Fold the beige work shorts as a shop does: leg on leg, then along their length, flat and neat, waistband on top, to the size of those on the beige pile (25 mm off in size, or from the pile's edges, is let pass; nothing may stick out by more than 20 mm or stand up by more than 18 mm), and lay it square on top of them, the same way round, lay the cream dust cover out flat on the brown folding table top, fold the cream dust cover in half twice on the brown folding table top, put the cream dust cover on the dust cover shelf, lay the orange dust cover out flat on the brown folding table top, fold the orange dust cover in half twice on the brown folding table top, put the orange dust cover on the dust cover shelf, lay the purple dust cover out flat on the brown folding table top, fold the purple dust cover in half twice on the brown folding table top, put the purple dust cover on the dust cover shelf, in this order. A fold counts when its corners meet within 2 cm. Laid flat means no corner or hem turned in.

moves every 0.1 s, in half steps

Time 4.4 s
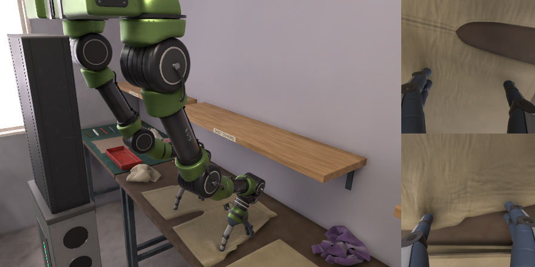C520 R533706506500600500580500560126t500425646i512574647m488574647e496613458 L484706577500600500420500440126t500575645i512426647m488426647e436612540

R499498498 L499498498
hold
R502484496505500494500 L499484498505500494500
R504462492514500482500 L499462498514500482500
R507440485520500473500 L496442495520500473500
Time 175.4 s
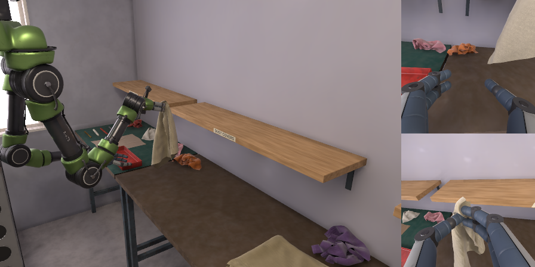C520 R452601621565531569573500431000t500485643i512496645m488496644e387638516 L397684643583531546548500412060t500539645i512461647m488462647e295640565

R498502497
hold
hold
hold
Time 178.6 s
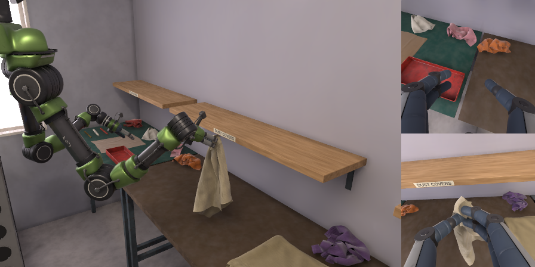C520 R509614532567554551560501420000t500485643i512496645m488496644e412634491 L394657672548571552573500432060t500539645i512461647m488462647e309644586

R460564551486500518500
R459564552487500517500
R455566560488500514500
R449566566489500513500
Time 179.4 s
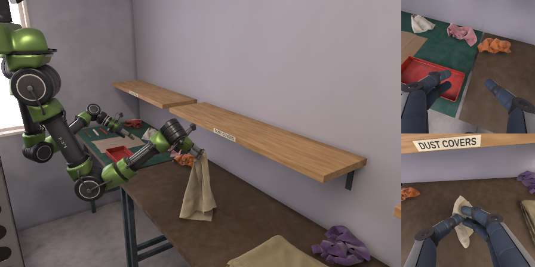C520 R494635551558569543560500420000t500485643i512496645m488496644e399639498 L394657672548571552573500432060t500539645i512461647m488462647e309644586

R442566577493500510500
R442566577493500510500
R441566575493500510500
R441566575493498510500
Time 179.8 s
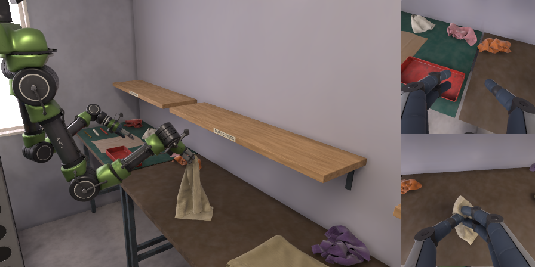C520 R486646564554574540560500420000t500485643i512496645m488496644e392641501 L394657672548571552573500432060t500539645i512461647m488462647e309644586

R441566575493498510500
R442564577493500510500
R442564579493500510500
R439564583493500510500
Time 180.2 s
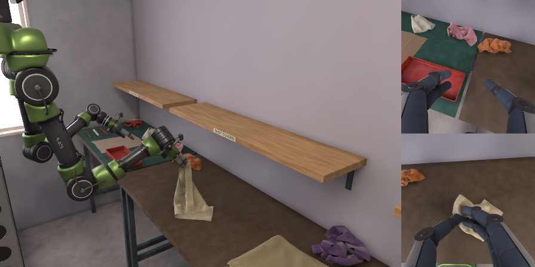C520 R477657576549579537560500420000t500485643i512496645m488496644e388642503 L394657672548571552573500432060t500539645i512461647m488462647e309644586

R438564585493500510500
R438564585494500509500
R436564586494500509500
R436564586494498509500
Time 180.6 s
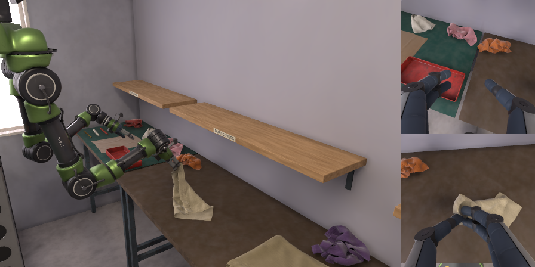C520 R467667589545583533560500420000t500485643i512496645m488496644e386642505 L394657672548571552573500432060t500539645i512461647m488462647e309644586

R436564586493498510500
R438564585493498510500
R438564585493500510500
R438564585494500512500
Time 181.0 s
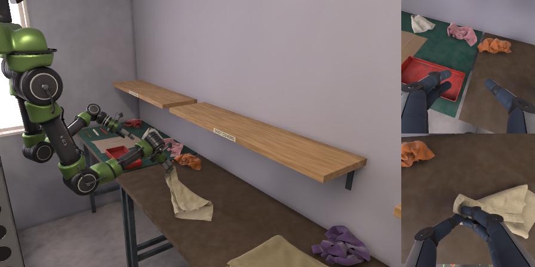C520 R458678603540587530560500420000t500485643i512496645m488496644e387641510 L394657672548571552573500432060t500539645i512461647m488462647e309644586

R435564584493500510500
R437562583494500509500
R441552575494500509500
R449542566494500509500
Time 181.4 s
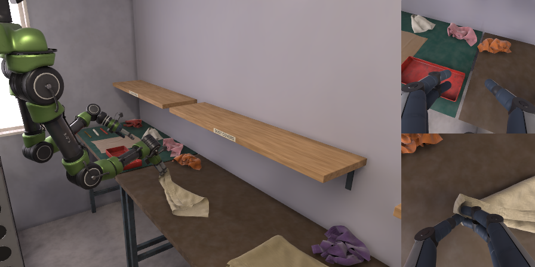C520 R448688616535590526560500420000t500485643i512496645m488496643e388639518 L394657672548571552573500432060t500539645i512461647m488462647e309644586

R455532560494500509500
R455530557494500509500
R457528556496498508500
R456530554496498508500
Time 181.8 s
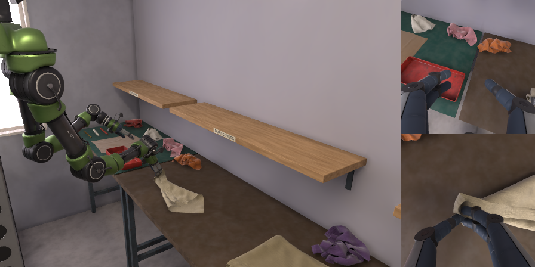C520 R441693626531592523560500420000t500485643i512496645m488496643e389636525 L394657672548571552573500432060t500539645i512461647m488462647e309644586

R457528553496500508500
R457528553494500509500
R457528553494500509500
R459526549496500508500
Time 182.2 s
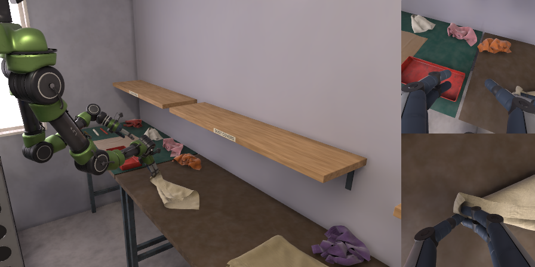C520 R434698635527594520560500420000t500485643i512496645m488496643e391632533 L394657672548571552573500432060t500539645i512461647m488462647e309644586

R471518536496500505500
R481510519
R492502506
hold
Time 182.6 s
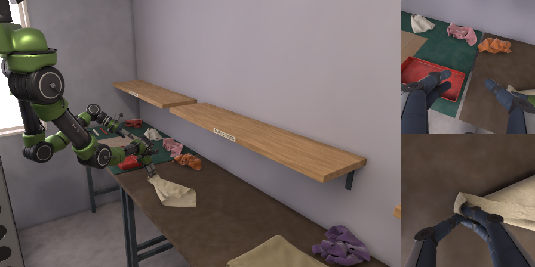C520 R430701639525595518560500420000t500485643i512496645m488496643e391629538 L394657672548571552573500432060t500539645i512461647m488462647e309644586

hold
hold
R497506500t500517492i500487492m500490494 Lt500504500i500496500m500496500
R497512502t500503499i500504501m500507502 Lt500513500i500488500m500487500
R495516504t500475504i500539506m500541507 Lt500520500i500480500m500479500
